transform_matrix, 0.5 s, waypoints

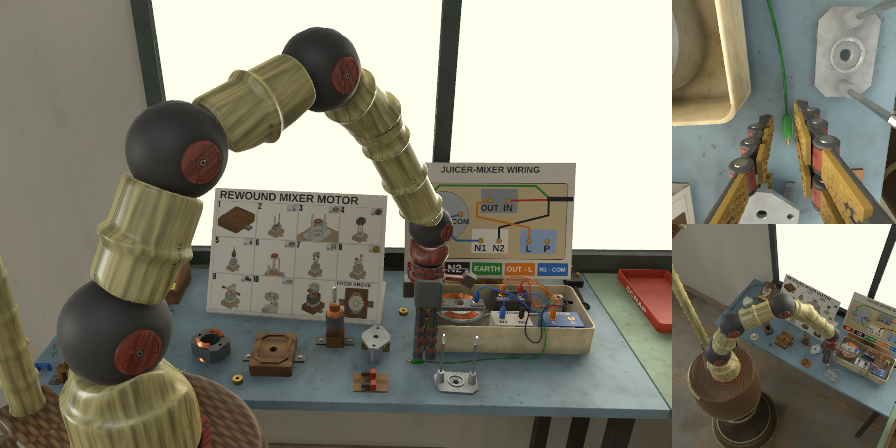R 622 -90 44, 1 -1 -100, -82 -58 0, 21. Base. Camera -227 -553 792, 70 57 -44, 63 -78 -2
matrix: 0.577 -0.817 0.005 0.622 -0.817 -0.577 -0.006 -0.090 0.008 -0.001 -1.000 0.044; gripper: 0.021
base: 0.000 0.000 0.000

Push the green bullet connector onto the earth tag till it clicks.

matrix: 0.584 -0.812 0.005 0.620 -0.812 -0.584 -0.007 -0.093 0.009 0.000 -1.000 0.029
